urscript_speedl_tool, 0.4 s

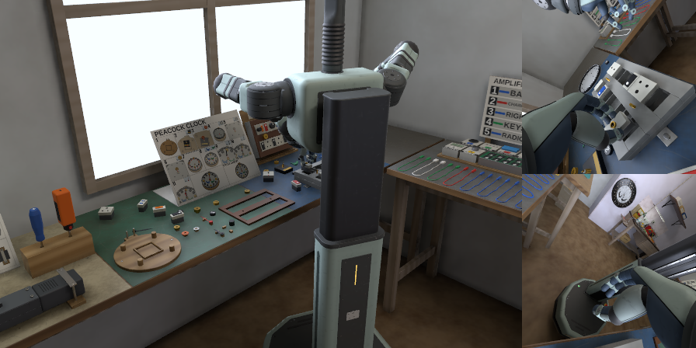R 443 687 1725, 1 100 0, 13 -1 -99, 24, tips 12 21 105, 20 58 105, 5 57 105, -8 34 55. L 171 717 1748, 2 100 0, -75 2 -67, 16, tips 12 -25 104, 20 -54 105, 5 -54 105, -8 -36 47. Base. Camera 800, -1 40 92, 100 2 0

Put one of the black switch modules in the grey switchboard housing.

speedl(in_tool([0.000, 0.000, 0.000, 0.00, 0.00, 0.00]), a=5) # right
rq_move(180) # right
set_thumb([0.000, 0.000, 0.000]) # right
set_index([0.000, 0.000, 0.000]) # right
set_middle([0.000, 0.000, 0.000]) # right
set_ring([0.000, 0.000, 0.000]) # right
speedl(in_tool([-0.001, -0.001, 0.011, 0.00, 0.00, 0.00]), a=5) # left
rq_move(251) # left
set_thumb([0.000, 0.000, 0.000]) # left
set_index([0.000, 0.000, 0.000]) # left
set_middle([0.000, 0.000, 0.000]) # left
set_ring([0.000, 0.000, 0.000]) # left
set_base([0.000, 0.000, 0.000])
